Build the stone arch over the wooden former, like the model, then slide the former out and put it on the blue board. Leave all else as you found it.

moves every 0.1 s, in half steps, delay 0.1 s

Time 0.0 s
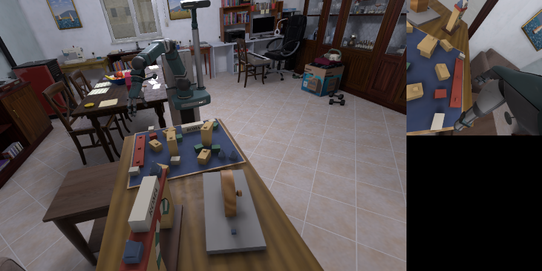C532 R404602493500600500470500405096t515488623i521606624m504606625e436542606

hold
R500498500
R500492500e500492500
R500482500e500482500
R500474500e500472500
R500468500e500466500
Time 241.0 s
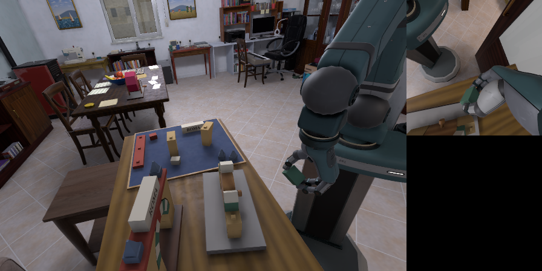C532 R549589338462580547565559452035t516521624i521571625m504571625e607494380

R545500475506466490500
R545500480506466490500
R546498483507466488500
R546500484507466488500
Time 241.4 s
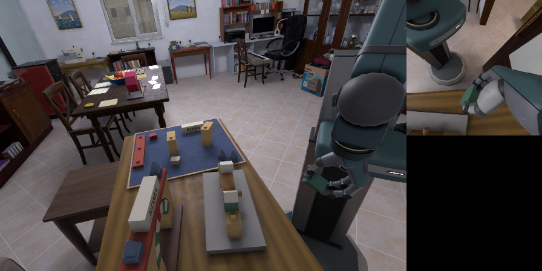C532 R558589333458581541578556471035t516521624i521571625m504571625e608494379

R543502485507466488500m501494498
R540504487506468490500
R537508489506472490500
R534512492506474490500
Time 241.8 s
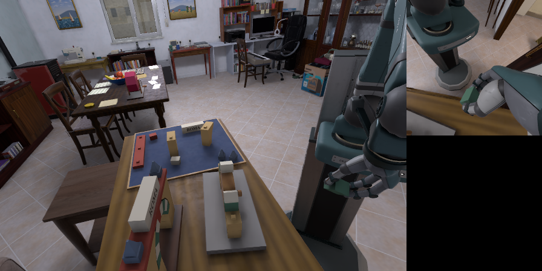C532 R569589329455582534587550496035t516521624i521571625m505571625e610495377

R528520495506478492500
R524528495505482493500
R516532498502486494500
R509532499502492496500
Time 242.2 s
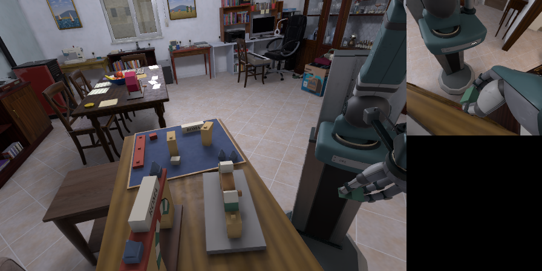C532 R576594327454583530589544513035t516521624i521571625m505571625e610495373

R504526502
hold
hold
hold
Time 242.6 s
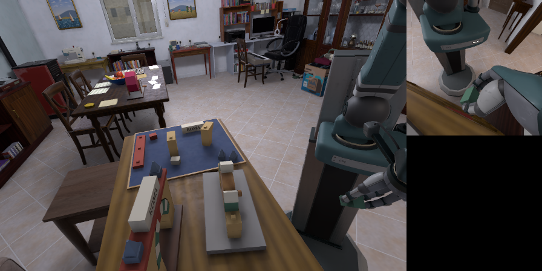C532 R577599327454584530589543517035t516521624i521571625m505571625e609496371

hold
hold
B500500494
B500500482
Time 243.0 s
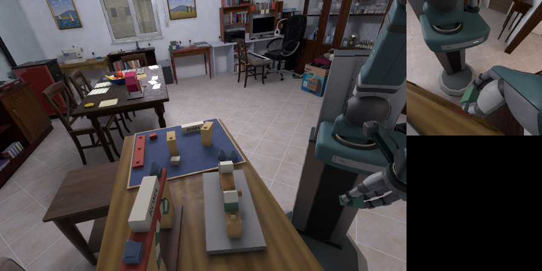C532 R577599327454584530589543517035t516521624i521571625m505571625e609496371

B501500468
R497500501 B501500456
B501500445
Rt502514497 B501500437
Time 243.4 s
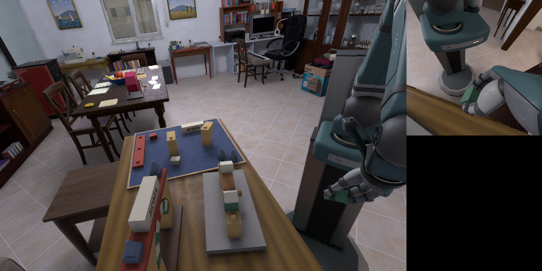C532 R567599334458584535590543505035t516521624i521571625m505571625e604496373

B501500431
R498500500 B501500426
B501500424
B501500425
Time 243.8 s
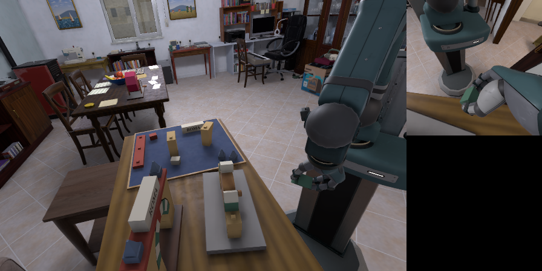C532 R552599349467584543589543485035t516521624i521571625m505571625e597496379

B502500428
B502500433
B501500440
B501500449
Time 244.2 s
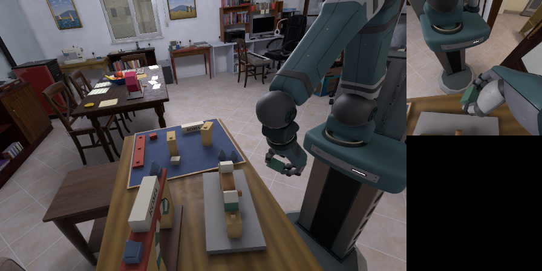C532 R542599363476584549585543469035t516521624i521571625m505571625e593496384

B501500460
B500500472
R502500498 B500500486
hold
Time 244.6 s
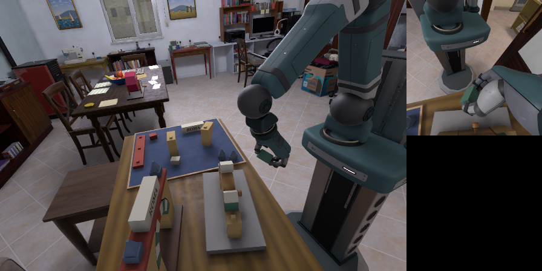C532 R538599373481584551581543460035t516521624i521571625m505571625e590496388

hold
hold
hold
hold
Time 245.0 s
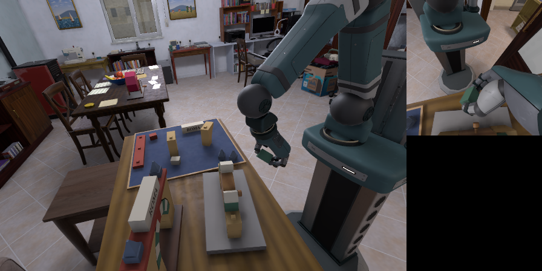C532 R538599373481584551581543460035t516521624i521571625m505571625e590496388

R493482496499496496500
R481468490500490492500
R468472481499484488500
R456482474498480484500
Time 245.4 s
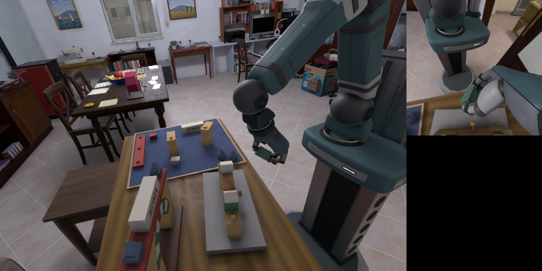C532 R534594371482585549586538465035t517521624i521571625m505571625e587497387

R447490468499476480500
R444494465496474476500
R441494461496472474500
R442494459496472474500
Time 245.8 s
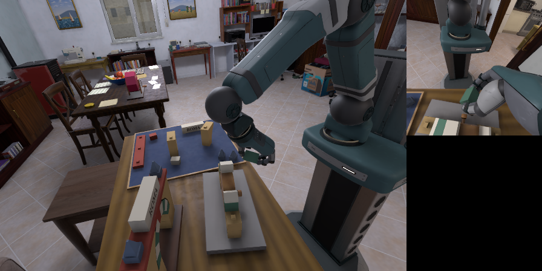C532 R522592363488589544596521482035t517521624i521571625m505571625e573505379

R445498460494474477500
R447502464494478477500
R455514468495480481500
R462530471494484483500
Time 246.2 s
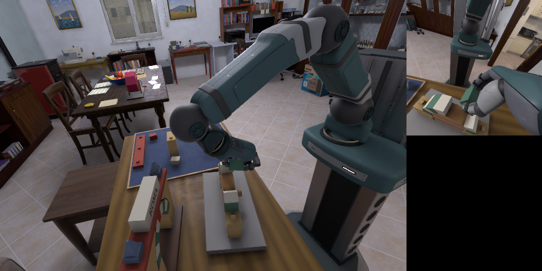C532 R511593356497592539600503499035t517521624i521571625m505571625e559518371

R477542481498490490500
R492550492499496496500
R500544498
R502534500
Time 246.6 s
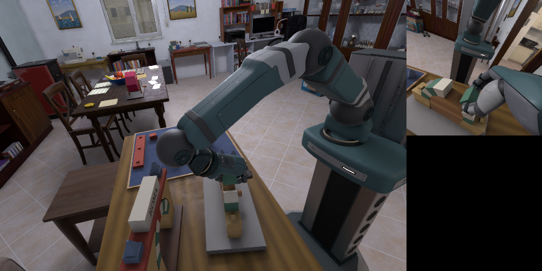C532 R508602353501593537600498503035t517521624i521571625m505571625e554525368

R500520500t500514497
hold
hold
R500498502
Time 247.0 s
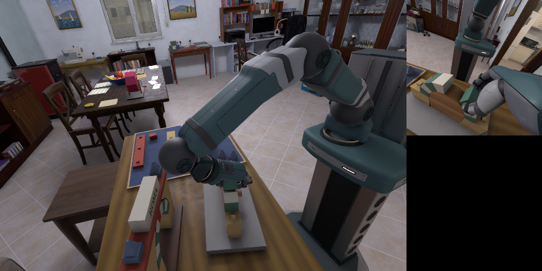C532 R508606353500593537600498503035t516521624i521571625m505571625e553526368

hold
R500506502
R499512502500502502500
R498512500
R500510500
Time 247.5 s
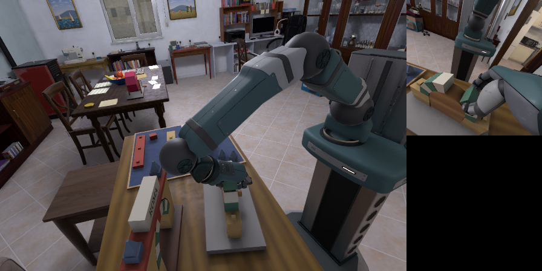C532 R508607353500593537600499503035t516521624i521570625m505571625e553526368

hold
hold
hold
Rt500507499i500495499m500497499
Rt499500500i500499500m500499500
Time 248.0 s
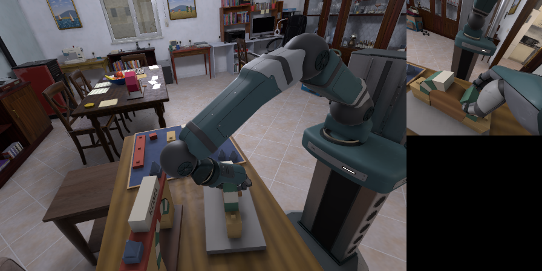C532 R508608353500593538600499503035t516521624i521571625m505571625e552527368

Rt500498500i500502500m500502500
Rt500496500i500505500m500505500
Rt500491500i500511500m500511500
Ri500510500
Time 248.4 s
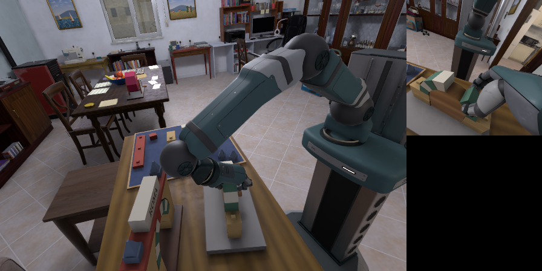C532 R508608353500593538600499503045t516516624i521576625m505576625e552527368

Rt500495500
Rt500499500m499502500
hold
hold
R500492500
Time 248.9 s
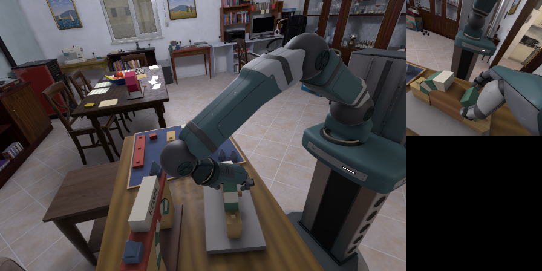C532 R508608353500593538600499503056t515511624i521582625m504582625e552527368

R500476500
R500456502
R499438504502502501500
R492432508504510507500
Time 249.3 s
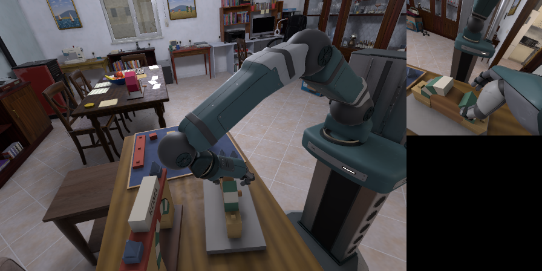C532 R508599354500593538600500502056t515511624i521582625m504582625e554524369

R484434517506518515500
R479446522509524518500
R477464522509528520500
R477482522509528520500
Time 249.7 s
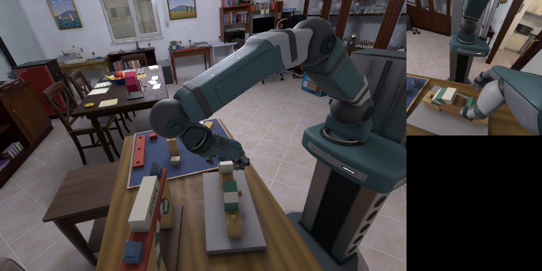C532 R503588358495590543598513485056t515511624i521582625m504582625e556519373

R477492524507530521500
R477496524507530521500
R477498524507530519500
R479504524507530519500
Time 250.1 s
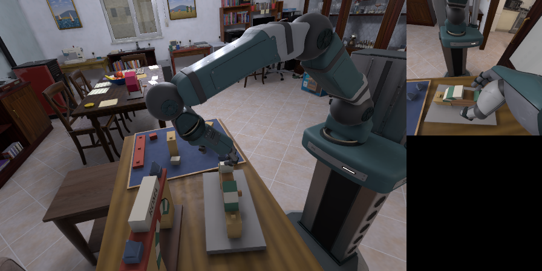C532 R498586364492586550589529465056t515511624i521582625m504582625e556518377

R479506524507530519500
R479508524505530519500
R479508524505532519500
R479508524505532519500
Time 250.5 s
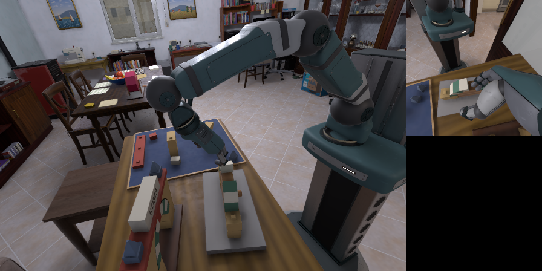C532 R494588369492583555576541449056t515511624i521582625m504582625e557516380

R479510524504532517500
R479510524504532517500
R479510524502532518500
R479510524502532518500
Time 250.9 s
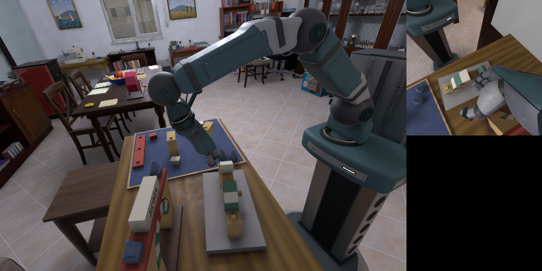C532 R489590375496580560552553433056t515511624i521582625m504582625e557515384

R480510526502532516500
R480508526502532516500
R479508524502532516500
R480508526500532516500
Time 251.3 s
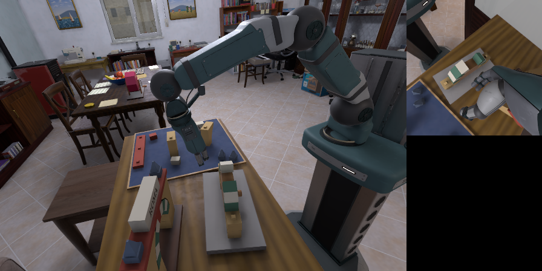C532 R485592381501579562527559424056t515511624i521582625m504582625e557514388

R480510526500532516500
R480508526500532516500
R479508524500532516500
R480510526500534515500
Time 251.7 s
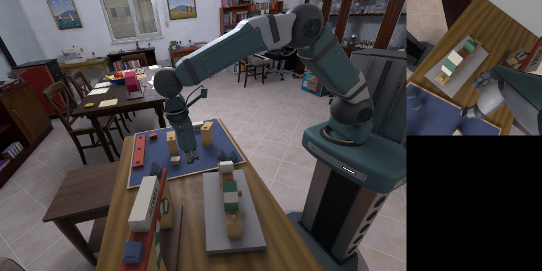C532 R480594386507579561501561421056t515511624i521582625m504582625e558513391

R480510526498534515500
R480508526498532517500
R480506528498532517500
R480508528498532515500
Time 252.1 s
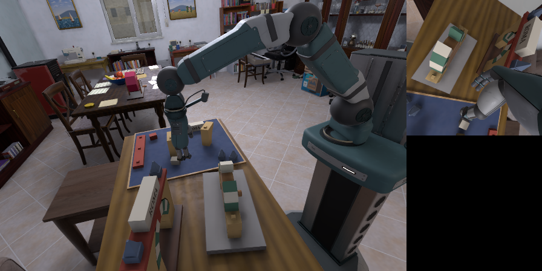C532 R477596391512581558477559423056t515511624i521582625m504582625e558512393

R478508528496532516500
R478508528496534516500
R480508528496534516500
R480510528496532516500
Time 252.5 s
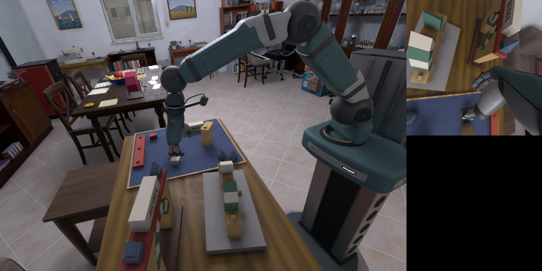C532 R472598398518584550448552432056t515511624i521582625m504582625e559512397

R481508530494532516500
R479508530494532516500
R479508530494532516500
R479508532493532514500
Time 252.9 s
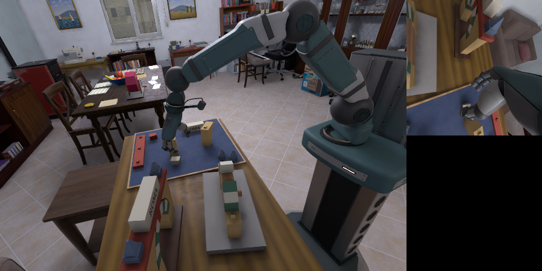C532 R467600404519589542428541445056t515511624i521582625m504582625e559511400

R481508532492532517500
R481510532492532517500
R480510534492530517500
R480514534492530517500
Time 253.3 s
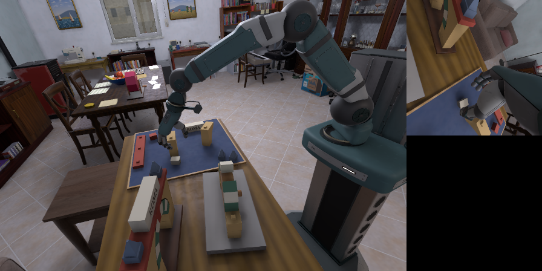C532 R463602410517593532412529462056t515511624i521582625m504582625e559511403

R482516534490532517500
R482518535490532517500
R483524537490530517500
R482530535490528517500
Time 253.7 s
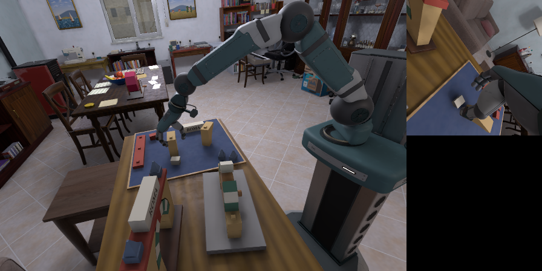C532 R459606416512597522403517480056t515511624i521582625m504582625e559512405

R484534535490528517500
R485540531489524515500
R488550528491522513500
R491554523492518510500
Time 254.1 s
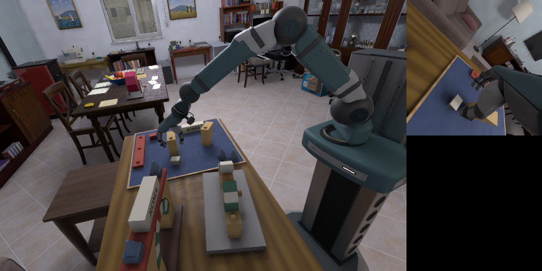C532 R455616424504599511400504501056t515511624i521582625m504582625e555515409

R494552516496510509500
R498548509497506505500
R499540504
R499526502
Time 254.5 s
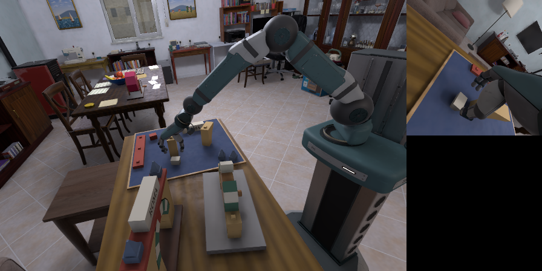C532 R454626426501600508400500507056t515511624i521582625m504582625e551520411

hold
hold
hold
R500500500
R500510500
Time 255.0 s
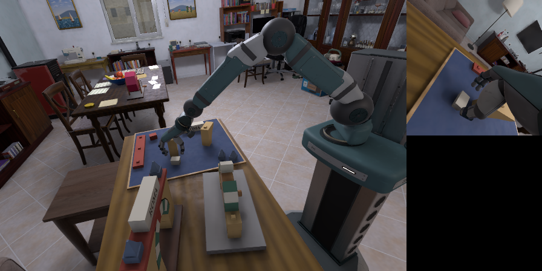C532 R454628426501600508400500507056t515511624i521582625m504582625e551520411

R500526502
R500536502
R500540500
R500534500
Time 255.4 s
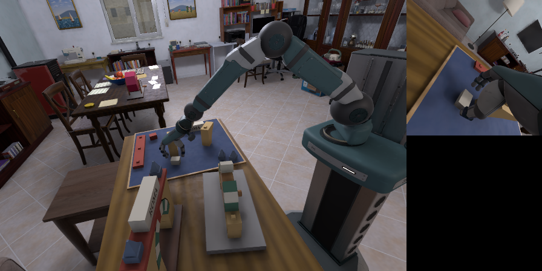C532 R454633426501600508400500507056t515511624i521582625m504582625e548524411

R502528500
R500518500
R500508500
hold
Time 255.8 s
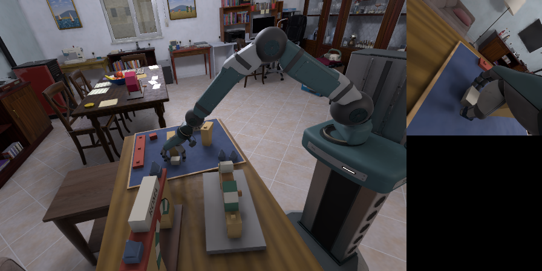C532 R454639426501600508400500507056t515511624i521582625m504582625e546526412

hold
hold
Rt500506500i500495500m500495500
hold
Ri500495500m500495500
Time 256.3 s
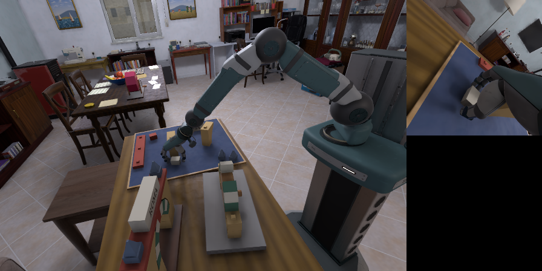C532 R454639426501600509400500507052t516513624i521580625m504580625e546526412

Rt500504500i500495500m500495500
Rt500504500i500495500m500495500
Ri500495500m500495500
Rt499504500i500495500m500495500
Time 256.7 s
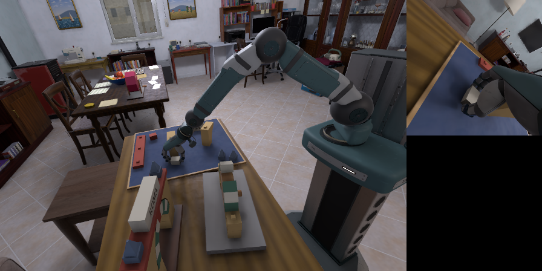C532 R454639426501600509400500507039t516519624i521573625m504573625e546526412

Rt499504500i500495500m500495500
Rt500501500i499500500m500499500
Rt501506499i500498499m500499499
Rt501512498i500494499m500497499
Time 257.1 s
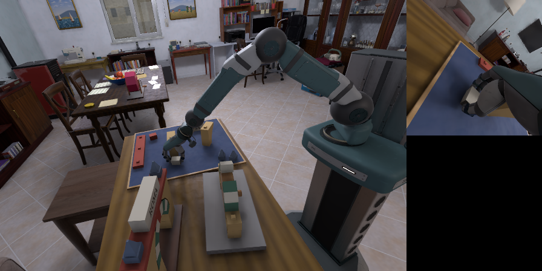C532 R454639426501600509400500507037t515519625i521572625m504572626e546526412

Rt501515497i500491498m500495498
R500498500
R500484500t501515497i499490498m500494498
R500468500
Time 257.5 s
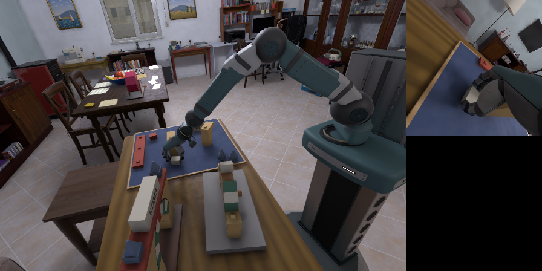C532 R454638426501600508400500507035t516521624i521571625m504571625e546526412

R504450499502496500500
R506436500505492495500
R513432501510486489500
R517436504513478484500
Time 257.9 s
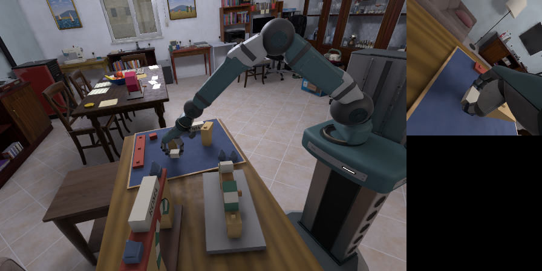C532 R455625426504599512400504501035t516521624i521571625m503571625e552519411

R521448503514474480500
R524460504513472478500
R522466505514472480500
R522468505512472481500
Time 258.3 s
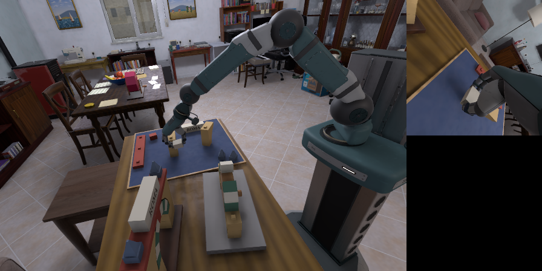C532 R460616427513596523403517484035t516521624i521571625m503571625e555515410

R524470504511472479500
R523470502509470479500
R521470503510470481500
R522470505508470482500
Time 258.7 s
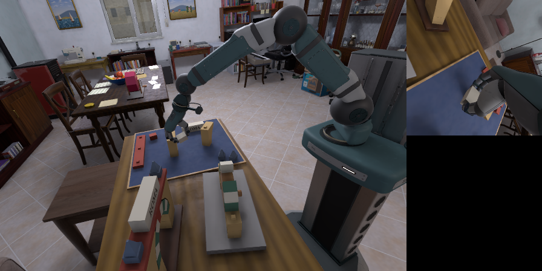C532 R466609429521591536414535463035t516521624i521571625m503571625e557513409

R522470505507470480500
R522470505505468480500
R520470505506468482500
R522470505504468483500
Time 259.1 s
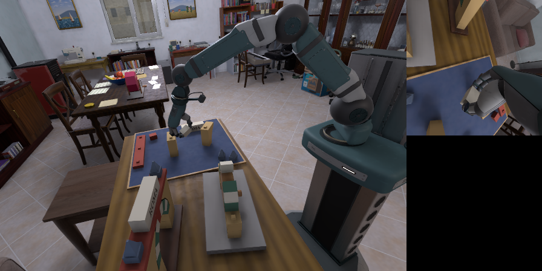C532 R470603430524586545428547448035t516521624i521571625m503571625e558513409

R521470503503468481500
R519470503501468481500
R519472503502470483500
R519470503500470484500
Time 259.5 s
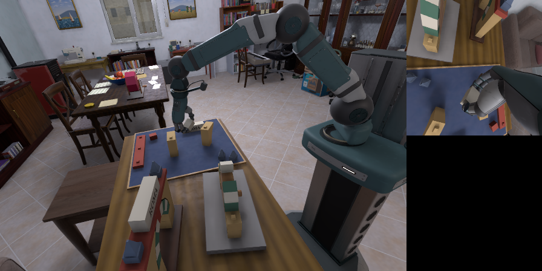C532 R475595431523582553453557433035t516521624i521571625m503571625e558513409

R519470503499468482500
R517470504498466482500t500515497m501495499
R517470502498468482500
R517468502496468483500
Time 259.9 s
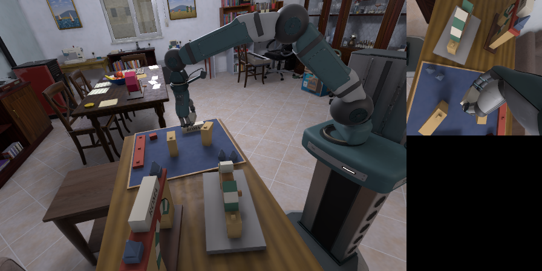C532 R479589432520580557475560424035t515521624i521571625m504571625e558513409

R517470502496468483500
R516470500494468483500
R515470500494468483500
R515470500492470484500
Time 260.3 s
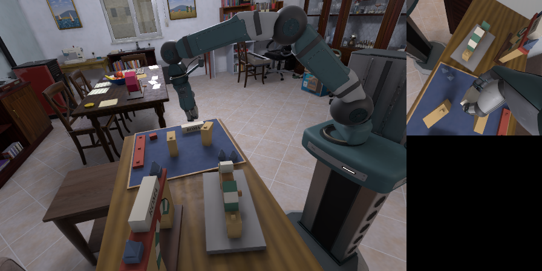C532 R482583432515580558502558419035t515521624i521571625m504571625e557514410

R514470498492470484500
R514472498490472486500
R512474497491476488500
R510478498491478488500
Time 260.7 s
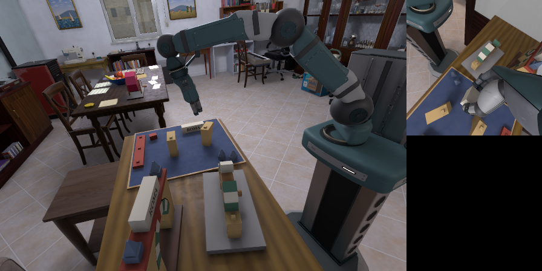C532 R485576432511582555529551419035t515521624i521571625m504571625e555515410

R508482498493482489500
R506484499494484491500
R506486499494488493500
R504490499497490495500
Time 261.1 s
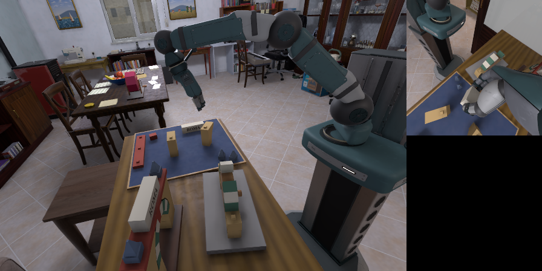C532 R487572432510585552542544421035t515521624i521571625m504571625e554517410

R502494500
hold
R501500498500500500500
hold
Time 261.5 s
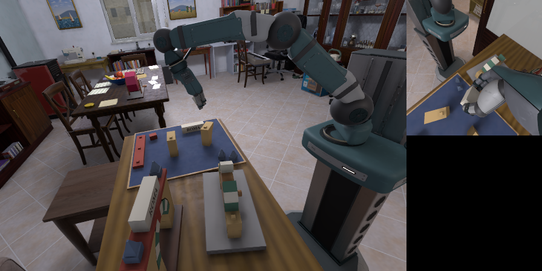C532 R487572431510585552544543421035t515521624i521571625m504571625e554517410

R500500500
hold
B500500508
B500500522
R499498496 B500500538
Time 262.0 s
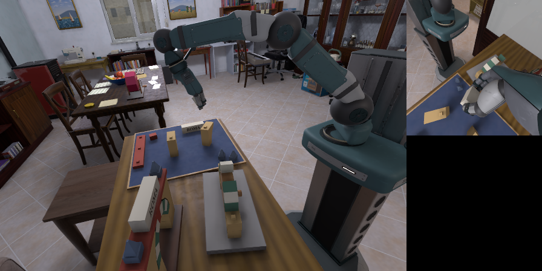C532 R487572430509585552546543422035t515521624i521571625m504571625e554517408

B501500551
R499500496t502515497i500491498 B501500562
B501500568
R502500498 B500500571
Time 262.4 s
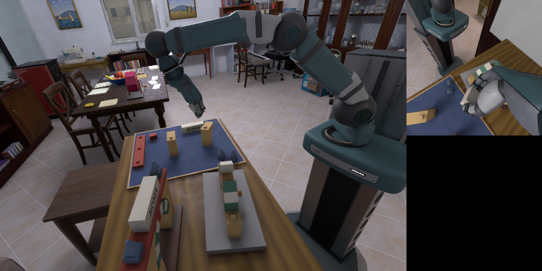C532 R484572406501585553558543430035t515521624i521571625m504571625e554517395

B500500570
B501500565
B501500557
B501500545
